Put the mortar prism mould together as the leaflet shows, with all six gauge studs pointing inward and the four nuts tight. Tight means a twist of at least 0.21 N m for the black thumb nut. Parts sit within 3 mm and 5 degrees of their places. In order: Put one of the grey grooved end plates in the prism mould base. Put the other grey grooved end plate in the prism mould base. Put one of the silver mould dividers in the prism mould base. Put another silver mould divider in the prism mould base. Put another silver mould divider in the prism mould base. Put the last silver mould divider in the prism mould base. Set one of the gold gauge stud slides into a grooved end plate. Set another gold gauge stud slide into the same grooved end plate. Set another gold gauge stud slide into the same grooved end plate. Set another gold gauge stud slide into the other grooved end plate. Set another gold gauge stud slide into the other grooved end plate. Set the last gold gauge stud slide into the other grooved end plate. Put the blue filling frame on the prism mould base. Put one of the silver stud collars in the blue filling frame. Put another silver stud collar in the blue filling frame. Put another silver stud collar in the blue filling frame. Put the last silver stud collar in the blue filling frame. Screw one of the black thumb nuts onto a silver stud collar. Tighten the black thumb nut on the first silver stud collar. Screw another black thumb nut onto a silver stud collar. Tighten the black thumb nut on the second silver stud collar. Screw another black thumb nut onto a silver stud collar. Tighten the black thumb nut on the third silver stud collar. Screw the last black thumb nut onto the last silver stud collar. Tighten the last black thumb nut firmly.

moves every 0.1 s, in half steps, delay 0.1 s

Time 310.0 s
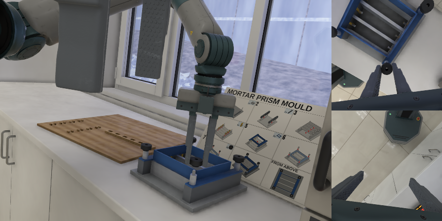C511 R492510307500600500522500598128e449462237 L527567418500600501599500489030e491451478

hold
L498500499
hold
hold
hold
L499498502
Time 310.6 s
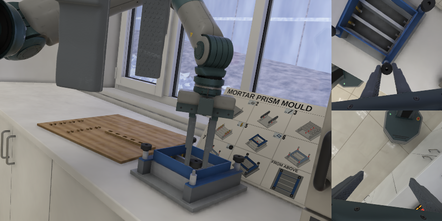C511 R492510307500600500522500598128e449462237 L527567417500600501599500489030e492451478

hold
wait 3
L497500501
L497502503
L497506503
L497510503
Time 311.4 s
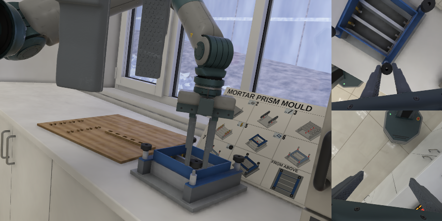C511 R492510307500600500522500598128e449462237 L527568418500600501599500489030e492451478

L497512501
L496512498
L496512498498500499500
L498498499500500500500
hold
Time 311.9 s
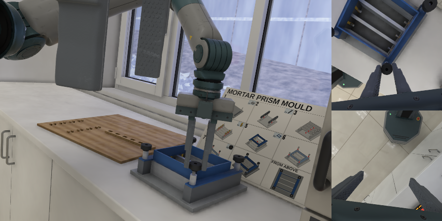C511 R492510307500600500522500598128e449462237 L527569418500600501599500489030e492452478

hold
hold
hold
hold
L496498498498500499500
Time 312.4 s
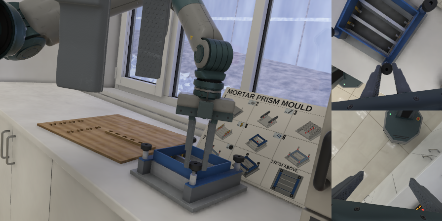C511 R492510307500600500522500598128e449462237 L527569418500600501599500489030e492452478

hold
L495498497
L495498497
L495500497
hold
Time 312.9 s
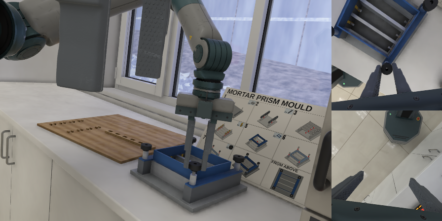C511 R492510307500600500522500598128e449462237 L527569418500600500599500489030e492452478

L496500498
L498500499
L498502499
L500504500
L499506502
L497508501
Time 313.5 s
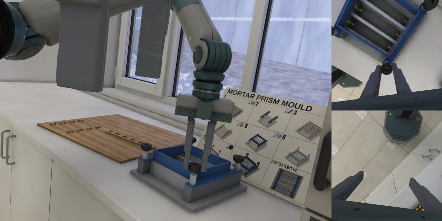C511 R492510307500600500522500598128e449462237 L527570418500600500599500489030e493452478

L497506501
hold
hold
L498500499499548497500
L498500499501594498500e505526518
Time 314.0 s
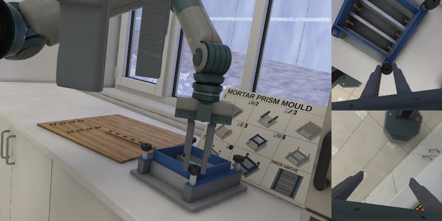C511 R492510307500600500522500598128e449462237 L527571418500600500599500489030e493453477

L498500499501634498500
L498500499501650498500
L498500499500656500500
L498500499500656500500e505536522
L498500499500656500500
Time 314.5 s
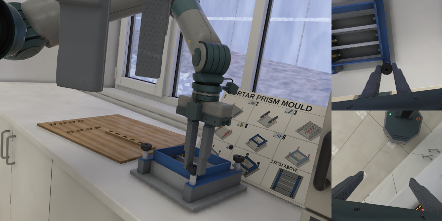C511 R492510307500600500522500598128e449462237 L527571418500600501560500420030e493457481

L497500501500656500500
L497500501500656500500e505534518
L497500501500656500500
L498500499500656500500
L498500499500656500500
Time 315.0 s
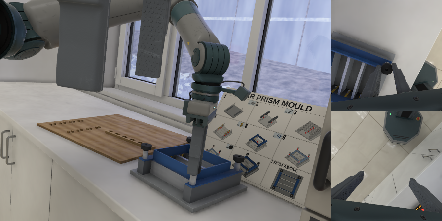C511 R492510307500600500522500598128e449462237 L527571418501600500459500409030e493463486

L498500499500656500500e505524509
L498500499501656498500
L498500499501656498500e505526509
L498500499503656499500
L498500499503656499500e506524505
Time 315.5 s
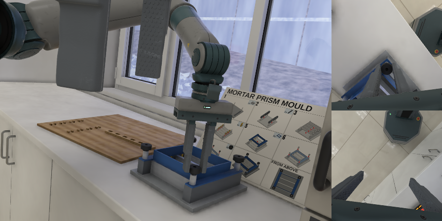C511 R492510307500600500522500598128e449462237 L527571418501600499400500493030e494467488

L498500499501656498500
L498500499501656498500
L498500499500656500500e505520504
L498500499500656500500
L498500499500656500500
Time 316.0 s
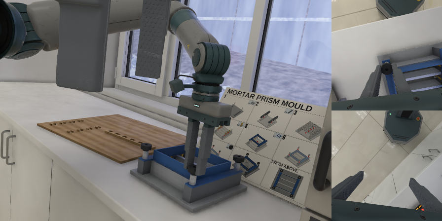C511 R492510307500600500522500598128e449462237 L527571418500600500447500585030e494471490

L498500499501652498500
L498500499501646498500e504496491
L498500499501624498500e501474483
L498500499500598500510e501466478
L498500499500564500500
